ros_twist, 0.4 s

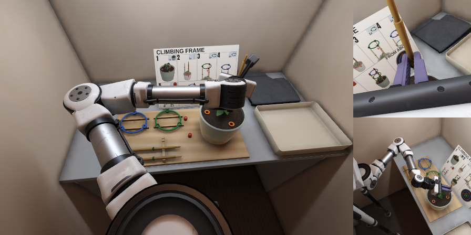R 698 -277 1086, 77 -46 -44, -52 -86 0, 9. Camera 245 -7 1463, 62 -6 -78, -10 -100 0

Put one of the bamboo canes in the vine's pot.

twist: {linear: {x: 0.000, y: 0.000, z: 0.000}, angular: {x: 0.00, y: 0.00, z: 0.00}}
gripper: {position: 0.025}
